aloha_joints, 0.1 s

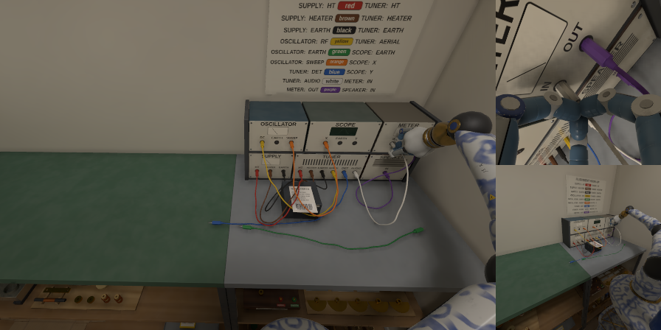R joints 72 73 103 64 105 -65 -7, 666 -347 184, 70 2 -72, -72 -2 -70, 0, tips 0 -6 130, 8 5 133, -8 5 133. Torso joints 386. Base. Head 1 39. Camera 22 153 622, 78 2 -63, 2 -100 0
[1.252, 1.271, 1.794, 1.109, 1.833, -1.134, -0.115, 0.00, 0.000, -0.006, 0.130, 0.008, 0.005, 0.133, -0.008, 0.005, 0.133, 0.386, 0.000, 0.000, 0.000, 0.020, 0.680]

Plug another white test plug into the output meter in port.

[1.262, 1.274, 1.794, 1.128, 1.831, -1.121, -0.109, 0.06, 0.000, 0.004, 0.121, -0.014, -0.008, 0.113, 0.015, -0.009, 0.112, 0.386, 0.000, 0.000, 0.001, 0.020, 0.682]
